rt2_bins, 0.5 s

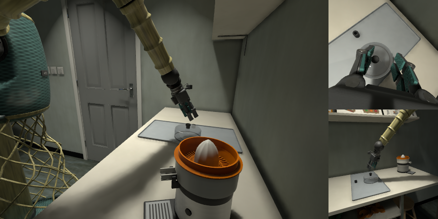R 927 -205 1006, 51 1 -86, 1 -100 0, 56. Base. Camera 611 -894 1233, 23 94 -26, 97 -24 2

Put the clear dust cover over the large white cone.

0 132 140 124 129 127 132 128 128 128 128
